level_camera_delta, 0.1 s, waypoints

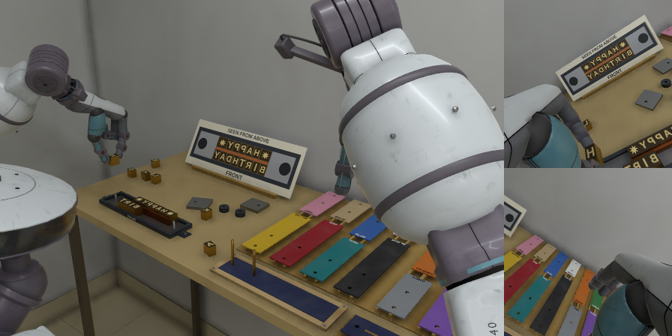R 176 275 670, 0 100 0, 64 0 77, 119, tips 21 -14 152, 30 130 154, 6 130 155. L -338 416 1098, 2 100 2, -58 3 -81, 8, tips 21 -37 153, 24 -76 155, 9 -55 79. Base. Camera 562, 0 38 92, 100 -1 0

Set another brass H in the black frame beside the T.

R500500499 L500531500500502500492t501488497i501510497m500500500 B500500500
